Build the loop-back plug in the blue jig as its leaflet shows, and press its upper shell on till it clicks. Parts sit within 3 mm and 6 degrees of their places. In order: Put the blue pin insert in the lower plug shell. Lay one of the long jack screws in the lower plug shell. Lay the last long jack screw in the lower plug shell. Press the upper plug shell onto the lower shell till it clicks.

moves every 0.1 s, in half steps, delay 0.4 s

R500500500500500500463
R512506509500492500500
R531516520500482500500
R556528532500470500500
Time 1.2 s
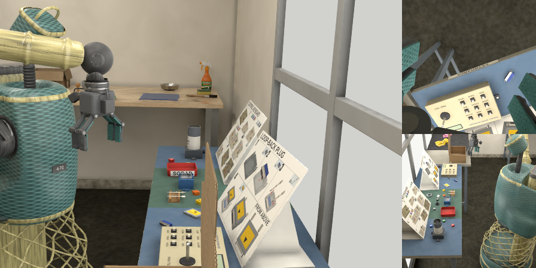C513 R433581560500600500558500581112e316512535

R576536543500458500500e586510498
R584542549500450500500e599516497
R587544552500448500500e602518502
R587548552501446498500e603524505
R583554551501446498500e599530503
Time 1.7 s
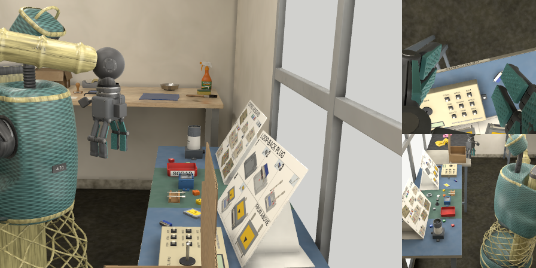C513 R442586565500600500543500590075e324512535

R577562546501444498500e594538501
R569574539501442498500e588546499
R558588534501442498500e579554494
R546596526501444498500e568558489
R533598521501446498500e556560487
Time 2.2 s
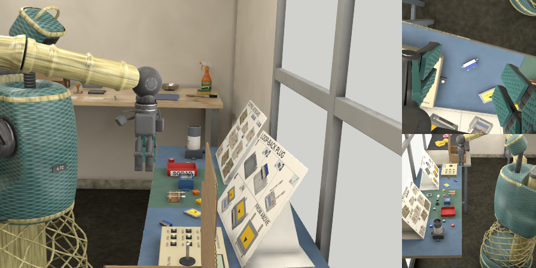C513 R465600579499600500494500600075e352518536

R523598513501450498500e544560485
R514584508501460498500e533550485
R509560505501472498500e521536489
R503532503499484497500
hold
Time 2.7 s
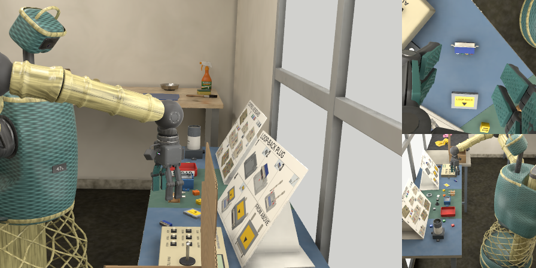C513 R479625587499600500443500582075e374533535

R500500500500498500500
hold
R500500500500500500475
R504506501
R509518504
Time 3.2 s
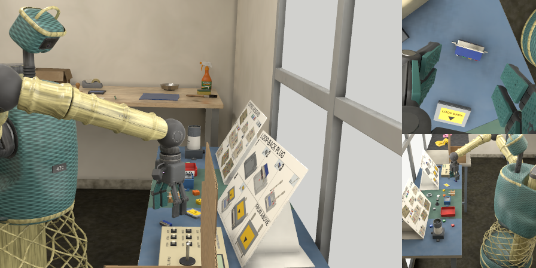C513 R480636588500600500429500570075e379541533

R512526502
R508524501
R504520501
R501518503e508514496
R501512503
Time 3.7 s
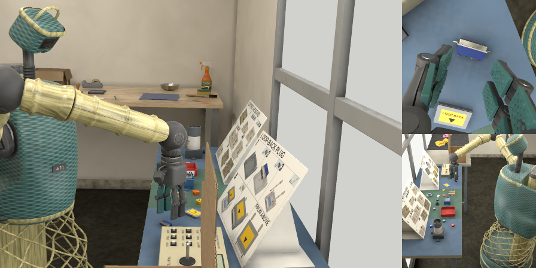C513 R482639588500600500428500570050e381542533

R500506500
hold
R499500502500498500460
R500500500500498500460
R500500500500500500460
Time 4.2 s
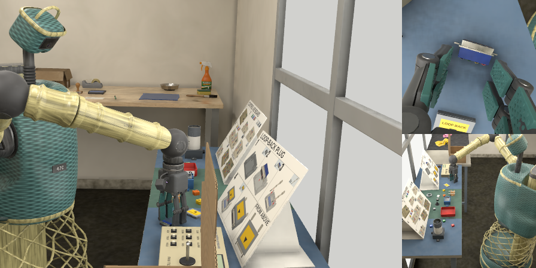C513 R483644588500600500428500570050e383545533

R500498500500502500464
hold
hold
R499496502
R499480502
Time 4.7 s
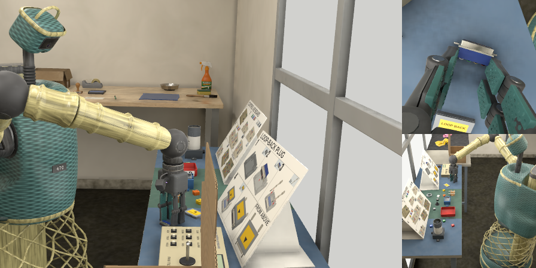C513 R483644588500600500428500569036e383545533

R500460504
R503446516500504500500e496476511
R503442531499510502500e501472520
R506434547501516503500e508464531
R508426563502520501500e511456538
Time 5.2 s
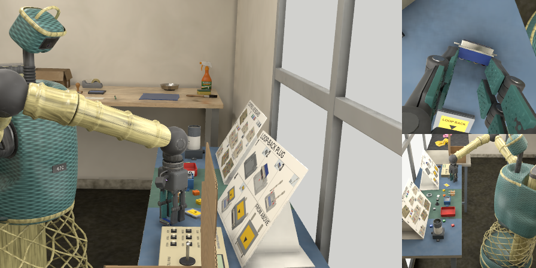C513 R483641588500600500428500570036e383544533

R507436577502522501500e519456546
R509452589502524501500e529462554
R513470597502524501500e536468556
R511480600502522501500e539472560
R511490602502522501500e541478560
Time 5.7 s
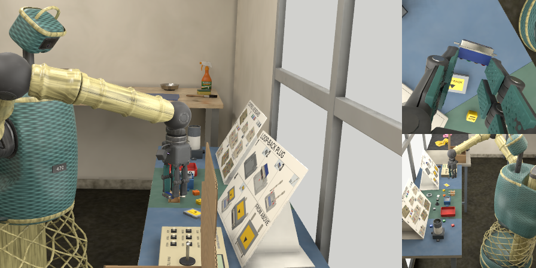C513 R484623600499600501438499579036e383534540

R512496603502522501500e543480563
R512500603502520501500e542482565
R512500605502520501500e540484569
R511502602503522499500e538486570
R511504602503522499500e537486572
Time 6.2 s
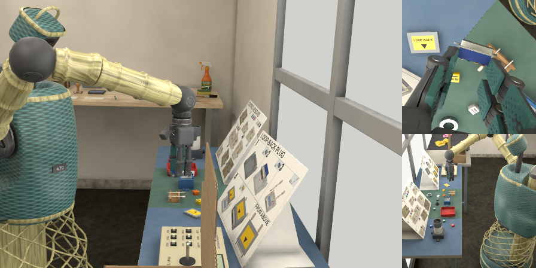C513 R487617628499600502457498590036e393525556

R512510603503522499500e538490574
R512522599503522499500e538496574
R510538587503522499500e537504567
R506546569503520499500e533510555
R505544544502516501500
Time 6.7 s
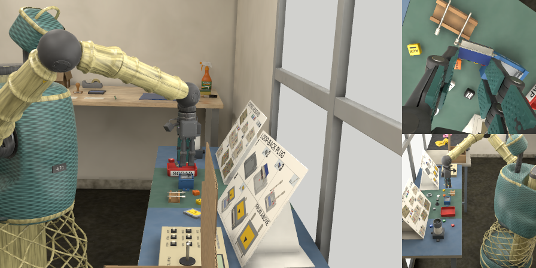C513 R490617656499600503477496597036e404521576

R504534523502510501500
R501518509
hold
hold
hold
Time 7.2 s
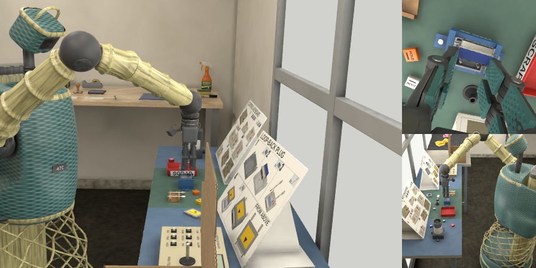C513 R492628676499600505495495600036e414522593

R498512499
R498520499498498499500
R500518500
R500510500
R501506498
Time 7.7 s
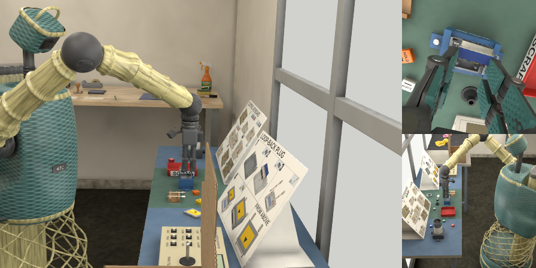C513 R492630676500600505496495600036e415522594

R501506498
R501506498
R501506498
hold
hold
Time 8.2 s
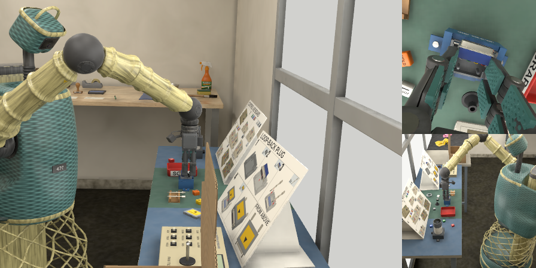C513 R492634676500600504495496600036e416523595

hold
R500500500
R500502500498500499500
hold
R500502500496500500500
R500502500
hold
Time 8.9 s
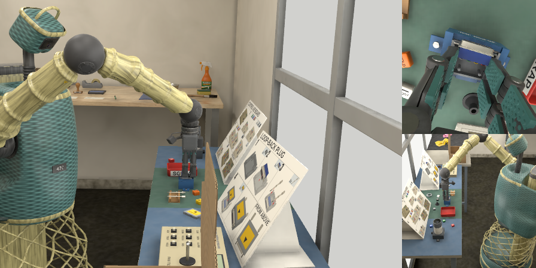C513 R493635675500600504495496600036e416524595

R499502502498500499500
R501504503
R501504503497500501500
R500504500498500499500
R500502500
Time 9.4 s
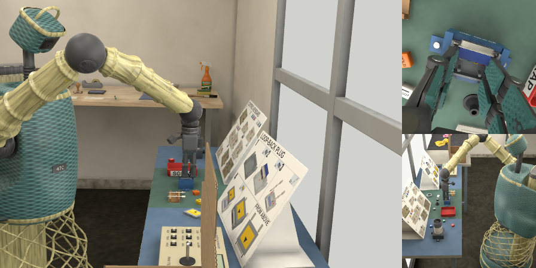C513 R493635676500600502495498600036e417523597

hold
hold
R500502500500500500511
hold
hold
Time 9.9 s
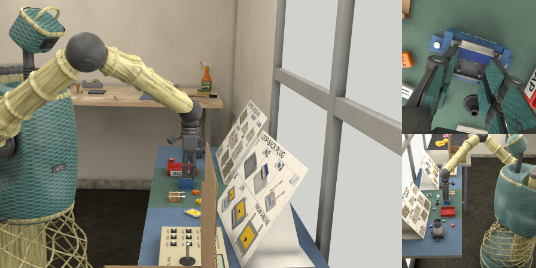C513 R493636676500600500495500600036e417523599

hold
R500490500e500500496
R500470500e492492493
R495464485500500494503e476478485
R487472461499500485500e458464469
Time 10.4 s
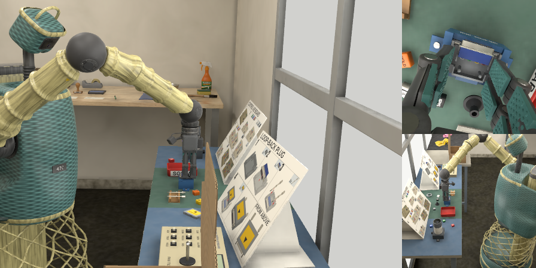C513 R493636676500600500495500600047e417523599

R482484435500500477500
R479494415503500469500
R476502410503502465500e418442456
R474508415503502465500e422444475
R480514433501500470500e440450501
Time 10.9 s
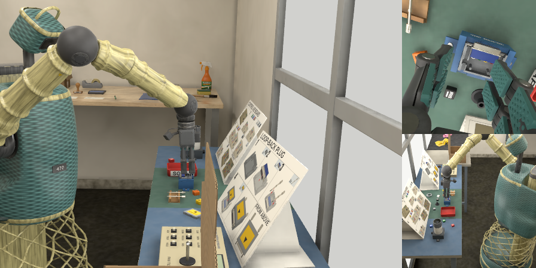C513 R492630672506600500495501600050e412518595

R488520459500500478500
R494520481500502489500
hold
R501500498500500500500
hold
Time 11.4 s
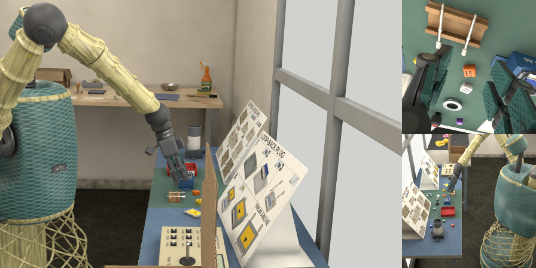C513 R485632648538593502495500600050e392503587

hold
R515508501498500499468
R530516501
R536520501498500499500
R532518501
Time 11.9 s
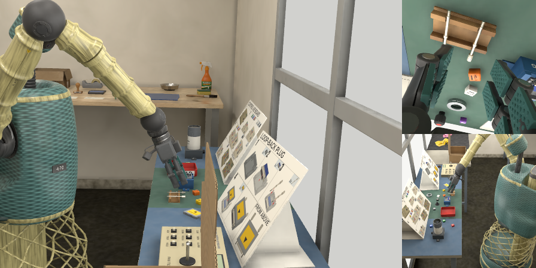C513 R485633647541591502496500600050e390501590

R521516501499500497500
R512516502e514510508
R504516501e511510504
R501516498e508504507
R500510500e506502507
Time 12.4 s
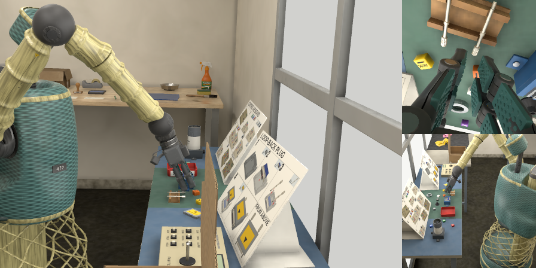C513 R492638647541591501496501600018e396504593

Re503500503
hold
R500500500500498500482
R500500500
hold
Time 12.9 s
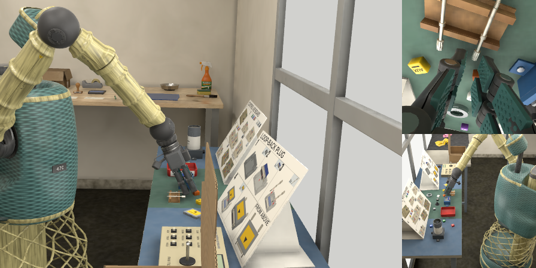C513 R493642647542591500496502600018e399506595

hold
hold
hold
R499476502
R500454506
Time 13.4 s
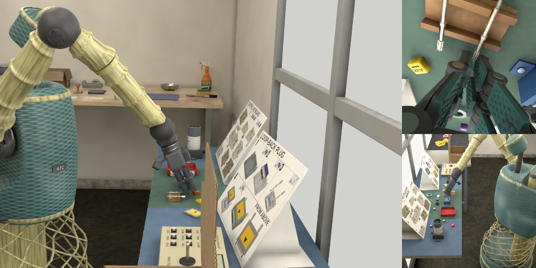C513 R494642647542591501495502600006e399506594

R500446522
R506452541
R510468559e506498524
R509484572
R508494576502500501500
R508498576
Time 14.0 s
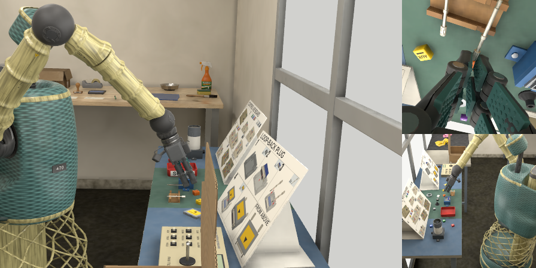C513 R493633649542591501495501600005e395504593

R509502574e525508548
R509504574e526510544
R507510560502500501500e523508541
R505512543e515506533
R501508520
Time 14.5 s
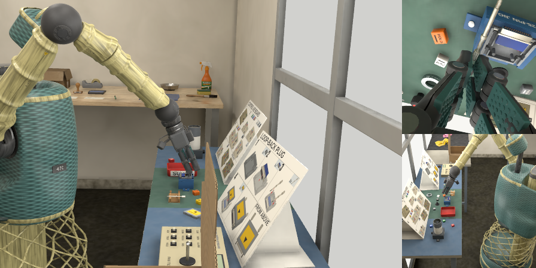C513 R496629668541591501495501600005e399503604

R500502504
hold
hold
R513506500500498500500
R525512501
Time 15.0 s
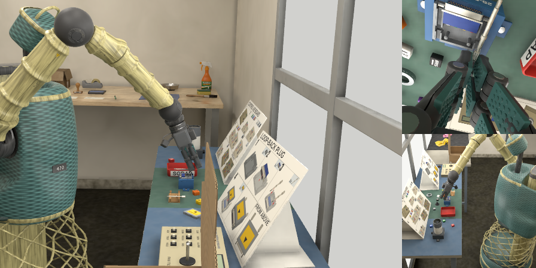C513 R497631682541591502495500600005e404505614

R523514500500498500500
R513514500
R504512501
R502510501
R500508500
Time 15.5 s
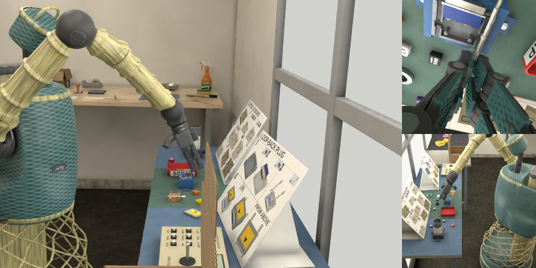C513 R500632682541591502494500600005e407507614

R498508499
hold
hold
hold
R500502500500500500511
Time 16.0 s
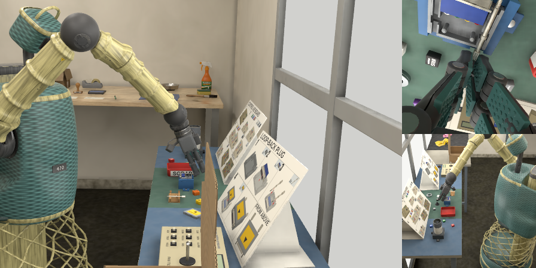C513 R502636682541591502493500600005e409509615

hold
hold
R500498500
R500488500
R500470500e493496478
R495458490500500500533e485492467
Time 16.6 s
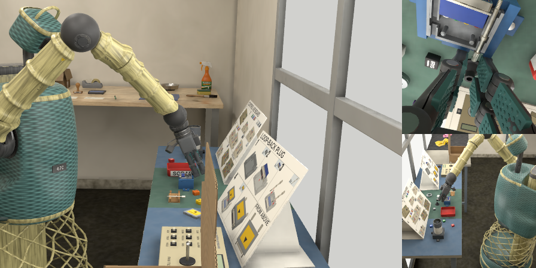C513 R502637682541591502493500600017e409509615

R490458470e474484460
R482468446
R473482424
R467494411500502500500e459484433
R466498408
